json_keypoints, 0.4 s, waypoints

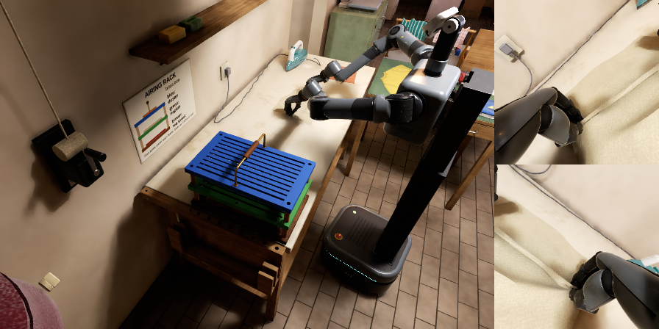R 659 -283 866, -1 0 -100, 100 7 -1, 0, tips 18 41 121, 24 57 123, 6 51 124, -13 51 121. L 646 -40 866, -1 0 -100, -100 -6 1, 0, tips 18 -45 120, 24 -58 124, 6 -54 124, -13 -51 121. Base. Camera -61 1322 1885, 44 -58 -69, -79 -61 0
{"right": {"points": [660.8, -283.6, 986.0, 649.5, -284.1, 866.1, 669.4, -282.7, 865.9], "thumb": [18.0, 41.0, 121.1], "index": [24.4, 56.5, 123.2], "middle": [5.6, 51.5, 124.4], "ring": [-12.9, 51.2, 121.2]}, "left": {"points": [647.4, -39.8, 986.4, 636.0, -40.5, 866.5, 656.0, -39.3, 866.3], "thumb": [18.1, -45.4, 120.2], "index": [24.5, -57.9, 124.5], "middle": [5.6, -54.0, 123.6], "ring": [-12.9, -51.0, 121.4]}, "base": [0.0, 0.0, 0.000]}

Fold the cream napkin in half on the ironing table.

{"right": {"points": [660.0, -285.2, 1011.1, 649.9, -285.7, 891.1, 669.8, -284.6, 891.1], "thumb": [20.0, 62.2, 112.2], "index": [23.4, 44.5, 118.7], "middle": [5.6, 41.0, 120.0], "ring": [-12.9, 49.1, 121.2]}, "left": {"points": [647.1, -40.1, 1009.3, 636.3, -40.2, 889.4, 656.4, -39.0, 889.2], "thumb": [20.2, -62.4, 112.1], "index": [23.5, -39.9, 117.5], "middle": [5.6, -47.5, 120.6], "ring": [-13.0, -50.5, 121.4]}}
